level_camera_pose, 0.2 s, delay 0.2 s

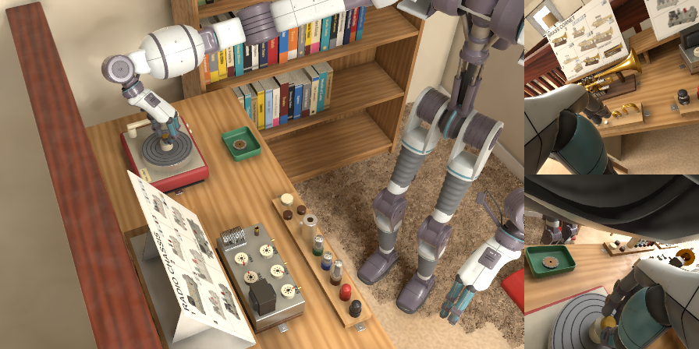R -304 1255 1269, 0 100 1, 86 1 -52, 14, tips 21 37 153, 34 73 155, 9 71 154. L 462 1192 680, 0 100 0, 68 0 73, 119, tips 21 14 152, 30 -130 154, 6 -130 154. Base. Camera 1404, 0 75 66, 100 0 0
R424814567500600501586501448014t500500500i500500500m500500500 L616798420500600500568500573119t500500500i500500500m500500500 B500500500

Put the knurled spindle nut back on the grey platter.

R424815567500600501586501448000t500512497i499495499m500495498
